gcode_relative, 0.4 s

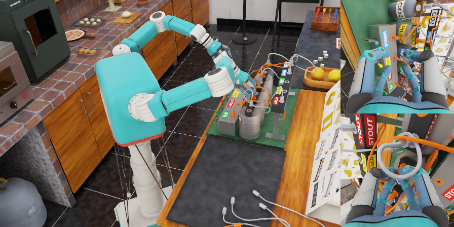R 560 -223 204, 53 -35 -77, -14 86 -48, 11, tips 0 -13 123, 12 0 122, 0 11 123, -12 0 123. L 569 71 238, 56 -45 -69, 82 18 55, 36, tips 0 25 123, 25 0 123, 0 -25 123, -25 0 123. Base. Camera -155 -1440 1138, 19 78 -59, 94 -31 -11

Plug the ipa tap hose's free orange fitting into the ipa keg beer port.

T1 G91 G1 X0.0 Y0.0 Z0.0 A0.0 B0.0 C0.0 S0.0
T1 M100 (thumb) 0.0 14.2 -8.9
T1 M100 (index) -19.0 0.0 -12.4
T1 M100 (middle) 0.0 -19.2 -13.1
T1 M100 (ring) 19.6 0.0 -13.5
T2 G91 G1 X0.0 Y0.0 Z0.0 A0.0 B0.0 C0.0 S36.3
